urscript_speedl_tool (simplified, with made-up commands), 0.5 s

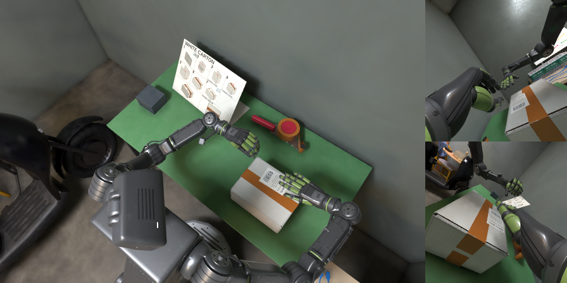R 261 1162 337, -32 91 27, -70 -42 58, 28, tips 55 104 74, 26 141 100, 4 154 102, -17 143 101, -40 123 85. L 84 1077 492, 62 60 -51, -46 80 38, 17, tips 15 -31 125, 21 -63 125, 4 -63 125, -13 -63 122, -27 -66 109. Base. Camera 1311, -6 89 46, 100 7 0

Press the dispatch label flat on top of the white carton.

right: speedl(in_tool([-0.001, -0.063, -0.082, 0.00, 0.00, 0.00]), a=5)
right: rq_move(175)
right: set_thumb([0.000, 0.000, 0.000])
right: set_index([0.000, 0.000, 0.001])
right: set_middle([0.000, 0.000, 0.000])
right: set_ring([0.000, 0.000, 0.000])
right: set_little([0.000, 0.000, 0.000])
left: speedl(in_tool([0.000, 0.000, 0.000, 0.00, 0.00, 0.00]), a=5)
left: rq_move(208)
left: set_thumb([0.000, 0.000, 0.000])
left: set_index([0.000, 0.000, 0.000])
left: set_middle([0.000, 0.000, 0.000])
left: set_ring([0.000, 0.000, 0.000])
left: set_little([0.000, 0.000, 0.000])
set_base([0.000, 0.000, 0.000])
